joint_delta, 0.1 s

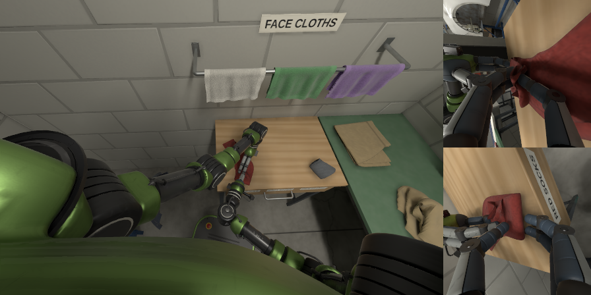R joints -67 -18 104 -79 -78 -88, 372 -20 829, 61 -12 -79, -77 15 -62, 26, tips 0 -22 146, 12 21 147, -12 21 147. L joints -28 33 49 5 -100 -163, 432 -16 834, -84 17 -51, 51 -10 -86, 1, tips 0 8 144, 12 -10 149, -12 -11 149. Torso joints 648. Base. Head 14 60. Camera 98 15 1637, 48 12 -87, 24 -97 0

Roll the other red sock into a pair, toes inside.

R504501498500504500495t500505500i500496500m500496500 L500500500500499500499t500472484i500527486m500528485 B500500500
